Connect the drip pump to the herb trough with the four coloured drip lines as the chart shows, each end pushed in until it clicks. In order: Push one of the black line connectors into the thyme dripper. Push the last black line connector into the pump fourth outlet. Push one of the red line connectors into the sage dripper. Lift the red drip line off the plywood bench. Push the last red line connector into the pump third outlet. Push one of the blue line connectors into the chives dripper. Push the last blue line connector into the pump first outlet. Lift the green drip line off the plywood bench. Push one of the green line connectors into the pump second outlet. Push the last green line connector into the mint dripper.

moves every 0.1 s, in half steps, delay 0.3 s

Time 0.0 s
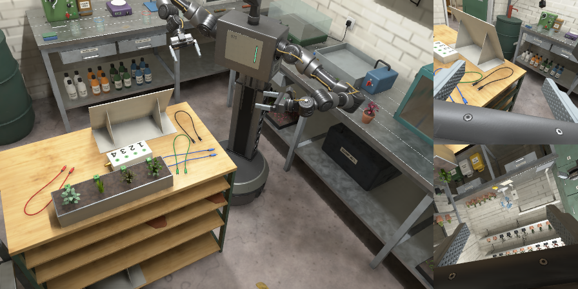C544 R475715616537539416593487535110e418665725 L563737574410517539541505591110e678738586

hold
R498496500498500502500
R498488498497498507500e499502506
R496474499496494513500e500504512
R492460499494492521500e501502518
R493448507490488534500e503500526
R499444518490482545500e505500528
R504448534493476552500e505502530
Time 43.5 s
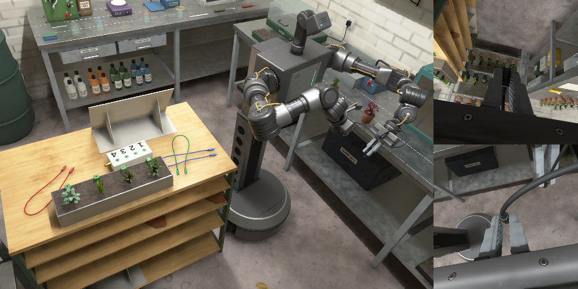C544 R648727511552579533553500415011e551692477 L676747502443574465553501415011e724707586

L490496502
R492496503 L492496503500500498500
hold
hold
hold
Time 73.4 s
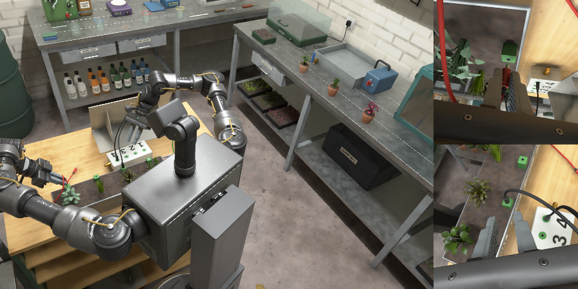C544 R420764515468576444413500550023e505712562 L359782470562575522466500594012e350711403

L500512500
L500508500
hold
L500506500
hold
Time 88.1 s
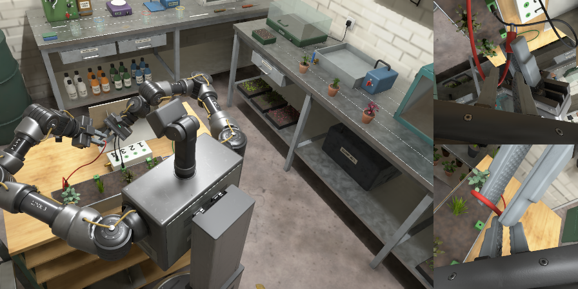C544 R394746492430558458429437531011e491713558 L402737489554574541495454589020e351700400

R505498505 L453430478503504506500
R516494507499504496500 L448420485508510513500
R530490507499508492500 L442412496514518522500
R544464496492514489500e521456504 L440424507518526533500e535398493
R555450490487520484500e523438502 L441436511522534543500e542396498
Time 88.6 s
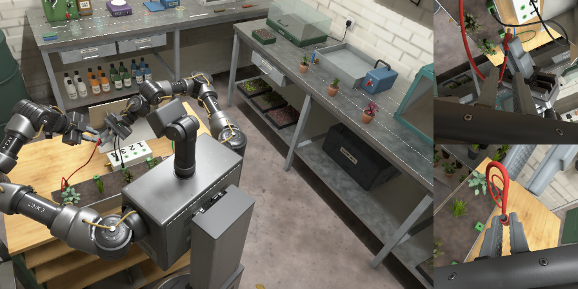C544 R395744491430558458429436531011e492712558 L396730485552574542495453588020e351694395

R562448493482528481500e529434501 L440448507523538549500
R562456505480536477500 L437458501522538551500
R557476524475542474500 L436466495520540553500
R549496548473548473500 L433474492518542554500
R540524564473548473500 L433482488514544554500
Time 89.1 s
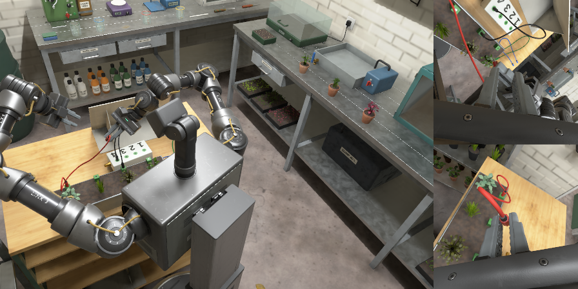C544 R406736491430562463429447546011e497701559 L380710485539581544532443576020e359671394

R526548575475548476500 L436490483510542553500
R512570577478544480500 L437500477508544553500
R500586575481540483500 L438508471506544554500
R490596569483536485500e514554512 L439518466504546552500
R483600562486532488500e505556507 L445526465500546553500
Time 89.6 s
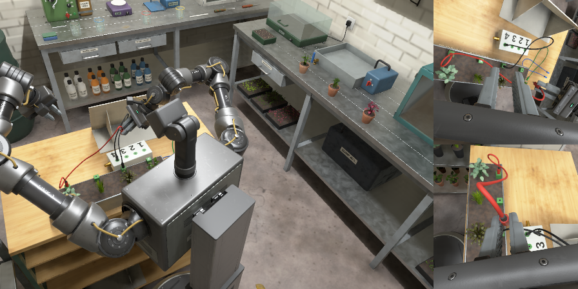C544 R417737503433570476446476580011e508696561 L364704483517588545578460548020e366659391

R480602555488528490500e501562506 L450538462495546552500
R476606549491524494500e492566503 L456546461493544552500
R474604545493520495500 L462556458491544552500
R472602538493516497500 L468566457487544551500
R475596529495510497500 L474578456485544550500
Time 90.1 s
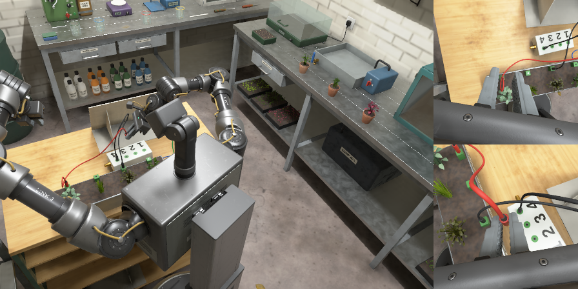C544 R415759519436575484469493595011e510710563 L351708476496590544599497515020e367656383

R480588522 L482588457481544550500
R486570515 L492596459480540546500
R493556507 L501606459479536542500
R496536503 L509606462482530534500
R498522498 L512596467488520523500
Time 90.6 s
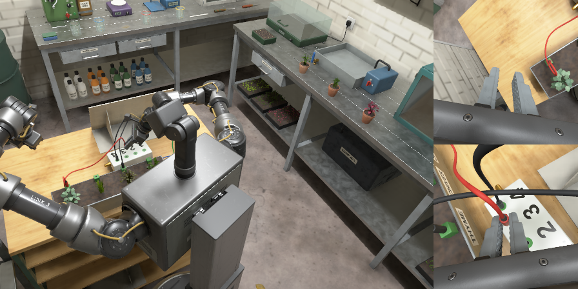C544 R409784528438578488482501598011e507726562 L342724465473587541588540475020e363659375

R500512498 L512576475494510513500
L511554482497504505500
R500500500500502500500 L509528492
hold
L502502500500500500500
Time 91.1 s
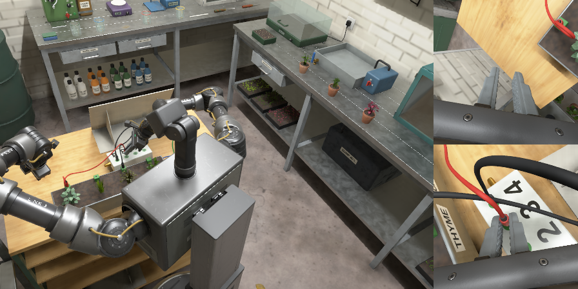C544 R407795530438578488482500598011e507733561 L343751455457582538563557447020e358668376

hold
hold
hold
R502504500501500504500
R502508502499498506500
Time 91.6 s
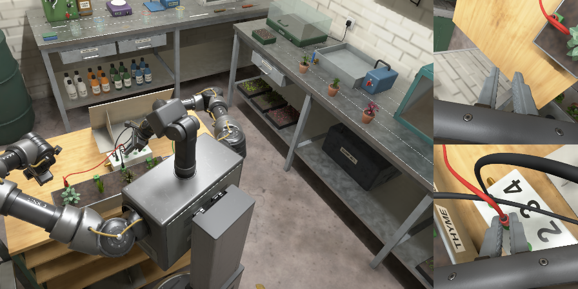C544 R407796530438578489483500599011e507733561 L344755454457582538562557446020e357670377

R502512502499498506500
R500512500e508506501
R500512498e502504500
R500508498500500502500e502502500
R500506500
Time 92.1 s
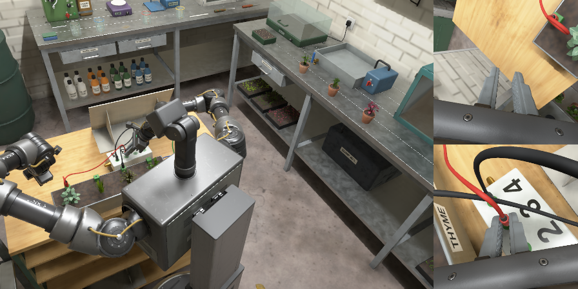C544 R408797530435575488482500598011e509735561 L344755454457582538562557446020e357670377

hold
hold
R500508500
R500512500
R500516500
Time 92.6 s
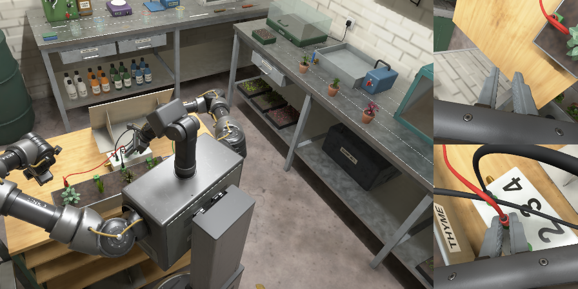C544 R408798530434575488482500598011e510735561 L344755454457582538562557446020e357670377

R500520500
R500522500
R500524500
hold
R500516500
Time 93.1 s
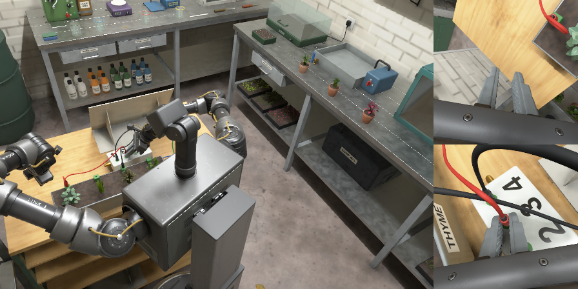C544 R408799530434574489482499598011e510736561 L345754454457582538562557446020e357670377

hold
hold
hold
R500510500
R500506500
R502500500
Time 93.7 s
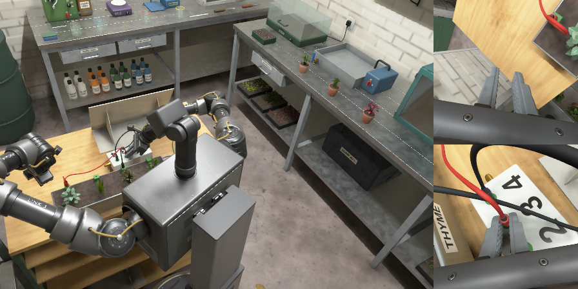C544 R408800530434574489482499598011e510737561 L345755454457582538562557446020e357670377

R502498500
hold
hold
hold
R500500500500500498513
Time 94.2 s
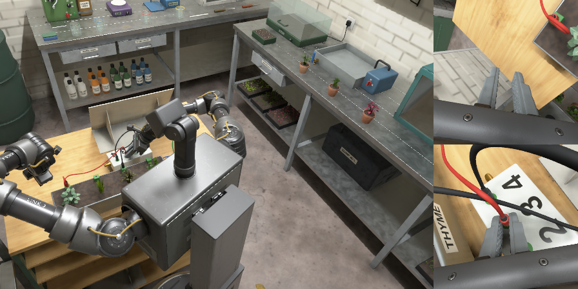C544 R408800530435575488482500598011e510737561 L344755454457582538562557446020e357670377

hold
hold
hold
R502500500
R506496501
R514488501
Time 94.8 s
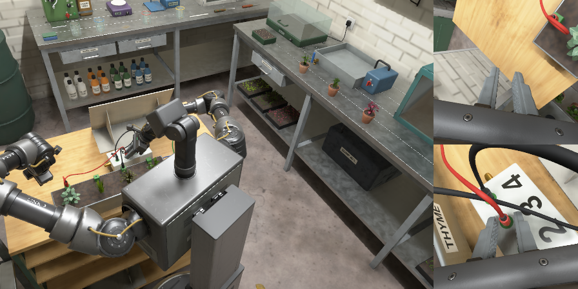C544 R408800530435575488482500598024e510736561 L344755454457582538562557446020e357670377

R529468505
R542450507
R544436508
R542434507
R529444505500500500500
R517462503
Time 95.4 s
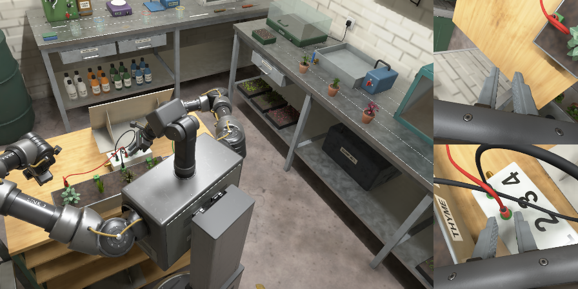C544 R412796531435575489482500598024e515733562 L344755454457582538562557446020e357670377

R506482501
hold
hold
B500500499
B500500493
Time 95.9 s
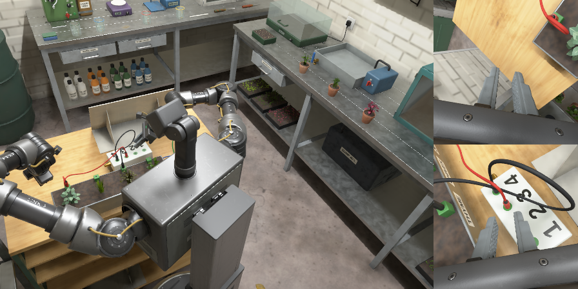C544 R419783532435575489482500598024e521726564 L344755454457582538562557446020e357670377

B500500481
R502500502 L500500502 B500500467
L503500506 B500500455
R505500503 B500500444
R504500501 B500500434
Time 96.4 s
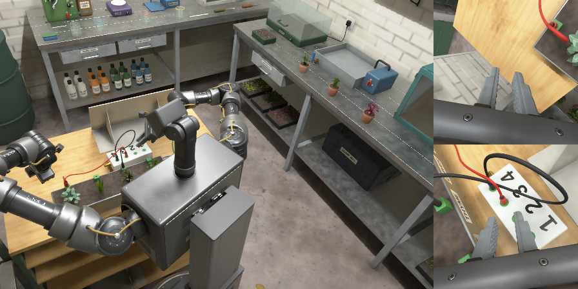C544 R423783534435575491486500599024e525726563 L346755459458582539560557444020e356670380

L502498502 B500500428
B500500423
R502500500 B500500423
B500500422
B500500428
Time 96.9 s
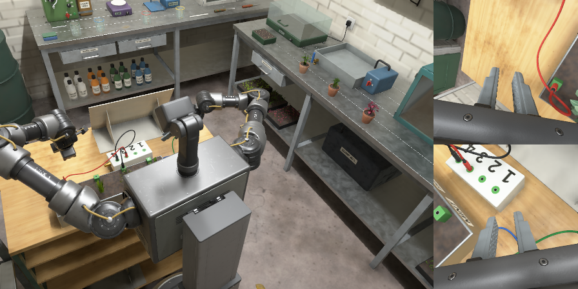C544 R454783548434575506508500600024e557726553 L361755493468582548546557432020e353670410

B500500431
B500500440
R498498498 B500500450
L498500498 B500500463
L495500497 B500500476
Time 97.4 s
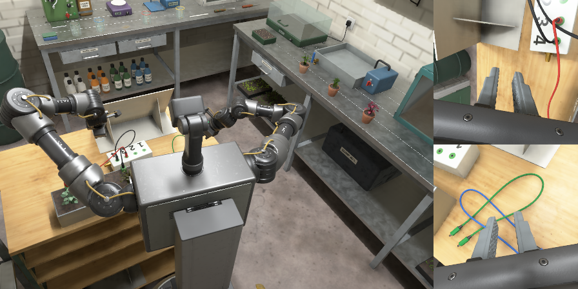C544 R493783554438575523535500594024e594726531 L389755525482582554526557422020e359670449

R496500501 B500500489
R494500501 L495500497
hold
hold
hold
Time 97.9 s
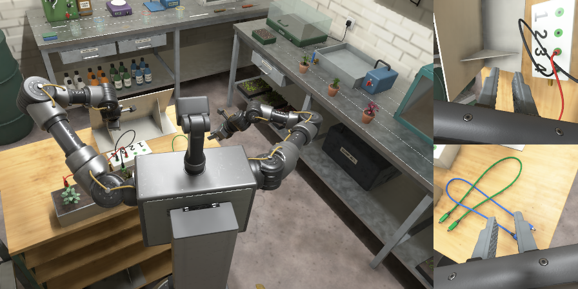C544 R507783553441575529544500590024e608726519 L401755535487582556518557420020e365670465

hold
R503500508 L510498500499500496508
R507500517 L523498502498502488500
R517502536 L550500507496504480500
R526504552 L576504513495506472500
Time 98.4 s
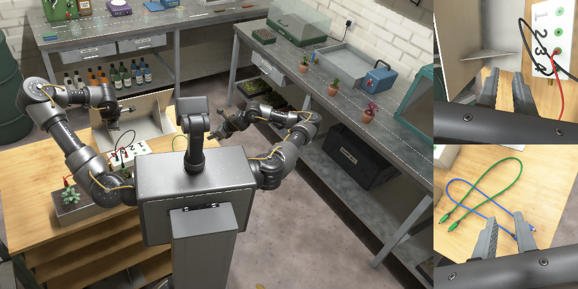C544 R507783553441575529544500590024e608726519 L400755535488582556519557420020e364670465

R530506564 L603510518494506467500
R530506564 L617516519492506465500e524520540
R523504549 L623520518492506469500
R516502532 L623522518493506471500
R506500513 L623526518493506473500
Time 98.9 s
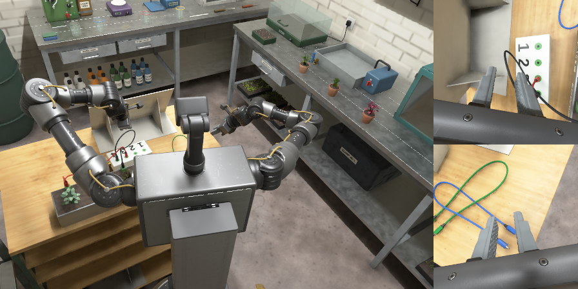C544 R512784565441575529543500590024e608726518 L418756538507585553527549417028e365673468

L621526518493506475500e547536556
L621530518493506475500e553536555
L619532519494504477500
L619534517494504477500
L619538517494504477500
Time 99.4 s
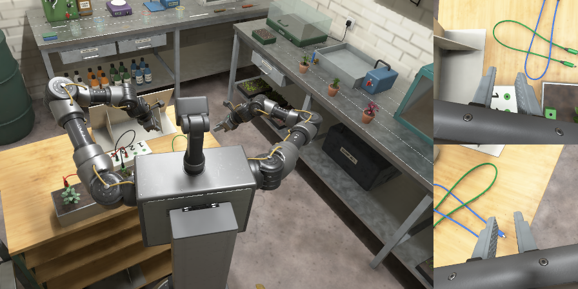C544 R514784570441575529543500590024e608726519 L448762543530584546533536413028e376680482

L615542517491506475500
R500500500 L613544518491506475500
L611550516491506475500e558572538
L608554515491506475500
L602564514489506474500
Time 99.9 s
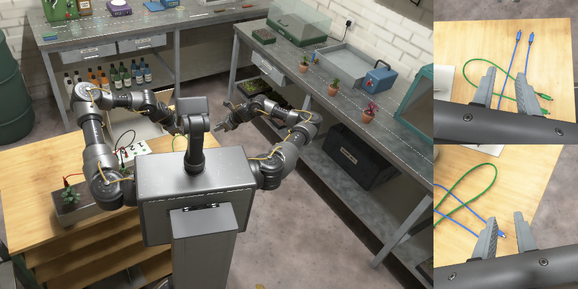C544 R514784570441575529544500590024e608726519 L478772547548579538535523409028e390693495

L592570512489506474500
L573574509489506476500
L554570506492506479500
L531554504496502487500
L516538501497502494500
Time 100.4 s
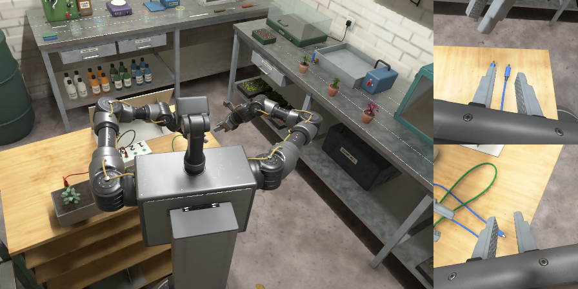C544 R514784570441575529544500590024e608726519 L504787551566569528534506406028e405714503

L504516501500500498500
L500508500
hold
hold
hold
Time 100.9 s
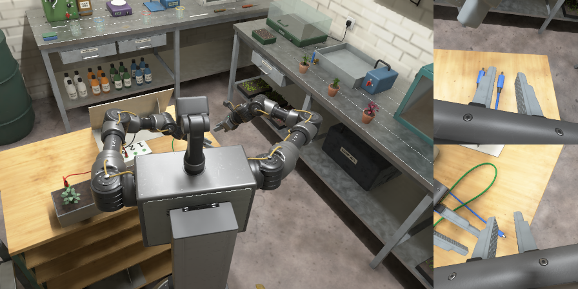C544 R514784570441575529544500590024e608726519 L510797552572565524532500405028e411728504

L502506500
L506518501
L511538502
L515552503
L515556503500502502500
L513552504
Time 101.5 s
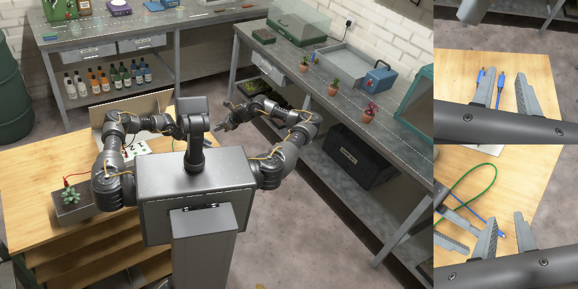C544 R514784570441575529544500590024e608726519 L511799552572565524532500405028e411729504

L509542502
L502532500
L500518500
L498510500
L500504500
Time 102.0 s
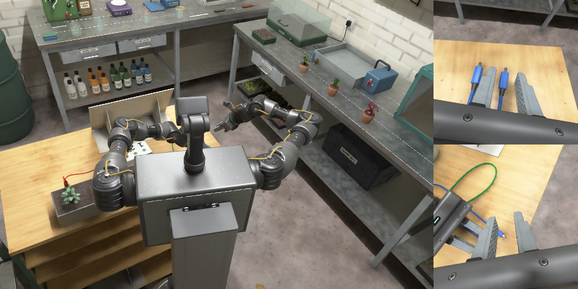C544 R514784570441575529544500590024e608726519 L514811553572565524531500405028e418738503

hold
L500500500500500500472
hold
hold
hold
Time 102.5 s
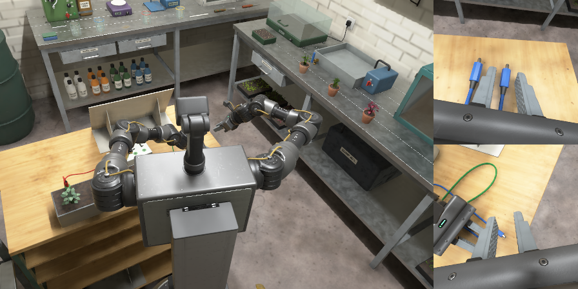C544 R514784570441575529544500590024e608726519 L514814553572565524531500405028e419740502

hold
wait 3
L500492500
L498484498
L491466498
L481452495
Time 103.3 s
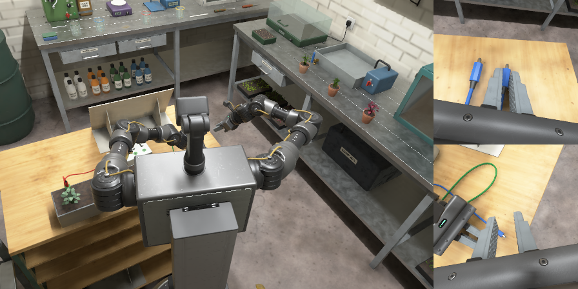C544 R514784570441575529544500590024e608726519 L514814553572565524531500405011e419740502

L464434492
R498498498500500500512 L448422491
R491496496500496500500 L437412487e428426495
R478492492500490498500 L432408486
R455492486500480498500 L428406487504502499500
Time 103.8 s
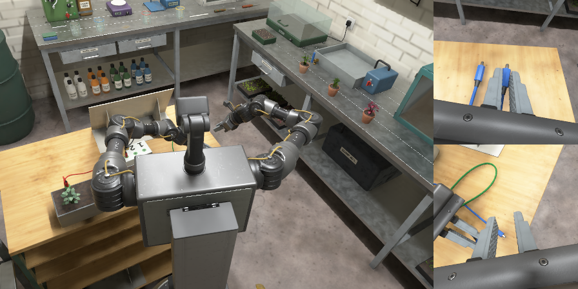C544 R514784570441575529544500590024e608726519 L510805552572565524531501405011e413733503

R429494479499472496500 L429406489506502501500
R404500473499468496500 L429404491508504501500
R389506470500468498500e413496545 L436402494508504501500
R382516469500468498500 L438398495508504501500
R383520473500470500500 L442396496510502500500
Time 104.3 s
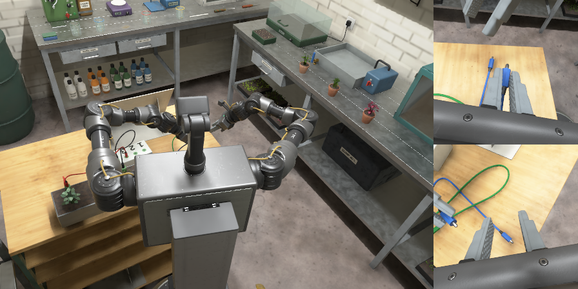C544 R506783568438576521532500595036e602725522 L494782549572565526531503405011e393715500

R394524477500476500500 L447394498510504500500
R412524484500482500500 L451394501511504502500e462428460
R437518489500488500500 L456392504513504502500
R462512495500492502500 L463390507513502502500
R483506497 L469386510514504501500
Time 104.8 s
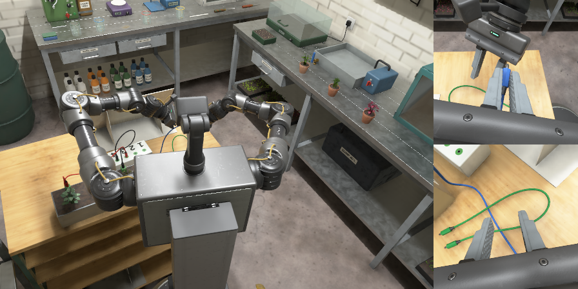C544 R478787561436577504506500600036e578727532 L478756548572563529529511405011e379699490

L474384515515504503500
L483386517515504503500
L490384522517502503500
L496384525517504503500e521440482
L503386528517504503500e530438484
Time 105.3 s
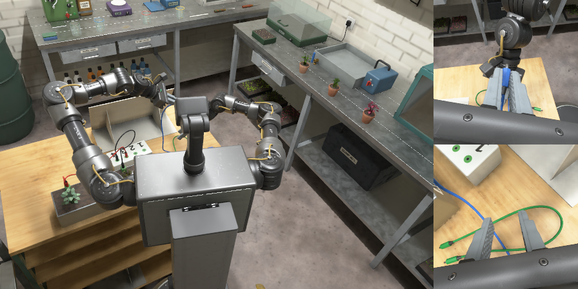C544 R468790559436576500500500600036e569729534 L469728550572560534525523406011e373683481

L510388531517502503500
L516392532515502503500
L518400531511502502500
L518410529506500501500
L515426526
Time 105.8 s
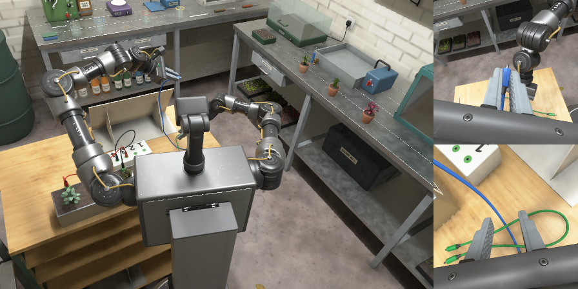C544 R468790559435576500500500600036e569729534 L468700556572557540522537410011e379668477

R500500500 L506444519502500500500
L490468514502500500500
L477492508
L465510507
L462520503
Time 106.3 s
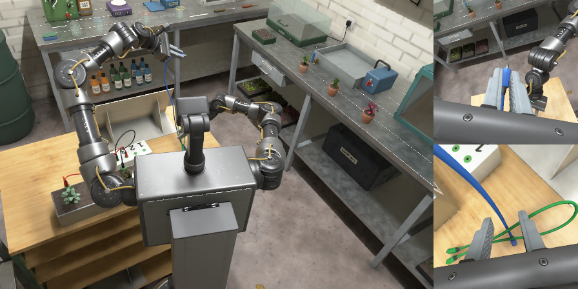C544 R469790559435576500500500600036e569729534 L472679563572555543521542411011e391659478

L469520500
L482514499
L494506499
hold
hold
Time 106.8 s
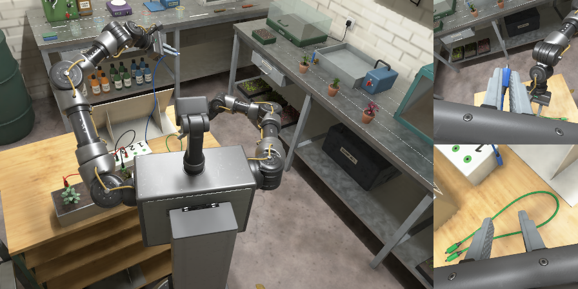C544 R468790559435576500500500600036e569729534 L464680565572555543521542412011e387661477

hold
hold
hold
hold
hold
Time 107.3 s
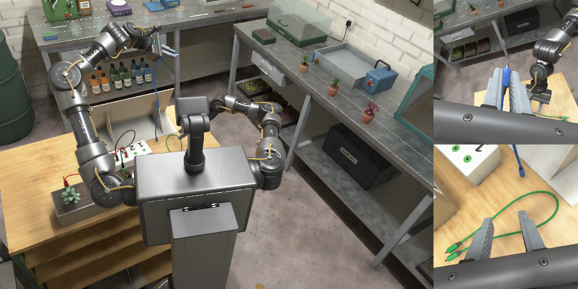C544 R468790559435576500500500600036e569729534 L464681565572555543521542412011e386661477

hold
hold
hold
hold
hold
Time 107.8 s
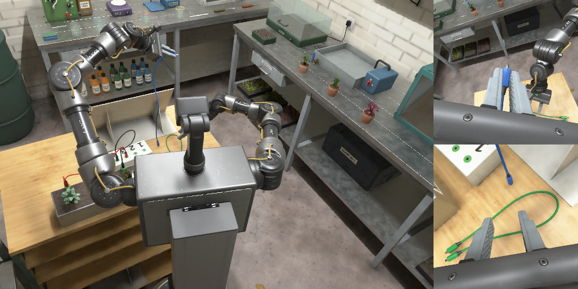C544 R468790559435576500500500600036e569729534 L464681565572555543521542412011e386661477

hold
hold
hold
hold
hold
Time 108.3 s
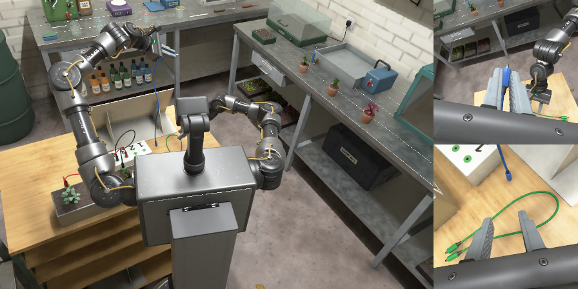C544 R468790559435576500500500600036e569729534 L464681565572555543521542412011e386661477

hold
hold
R492506501500500500492
R482516503
R467532508502500498500
R453544511
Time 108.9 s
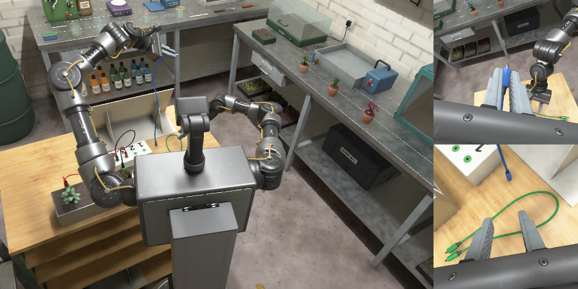C544 R468790559435576500500500600036e569729534 L464681565572555543521542412011e386661477

R443554512504500497500
R439556513504502497500
R435554510504502497500e422520494
R432550508 L500498498
R434542506
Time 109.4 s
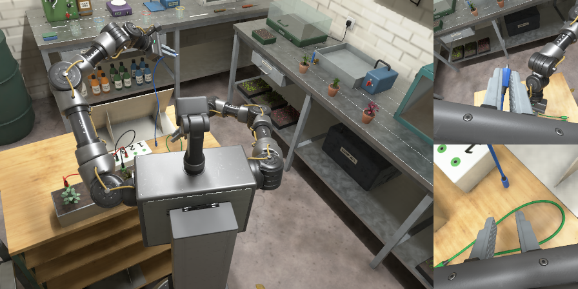C544 R458800562437577501500499600028e558733534 L463681565572555543521542412011e386661477

R442532503502500500500
R451518501
R465510500
R478504500
R488502500
